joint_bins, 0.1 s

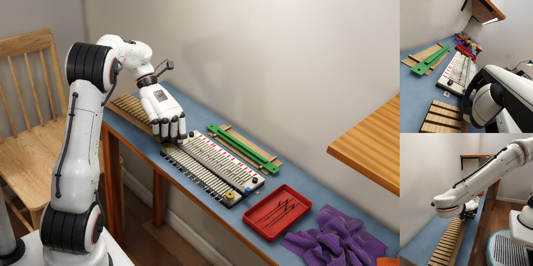R joints -42 27 93 -72 118 102, 500 206 20, 0 -19 -98, -4 -98 18, 0, tips 24 52 154, 26 82 156, 9 64 89, -15 60 79, -31 60 72. Torso joints 339. Base. Camera -182 -648 936, 53 57 -62, 77 -63 8

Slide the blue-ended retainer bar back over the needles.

129 127 128 130 126 128 0 128 128 128 128 128 128 128 128 128 128 128 128 128 128 128 128 128 128 128
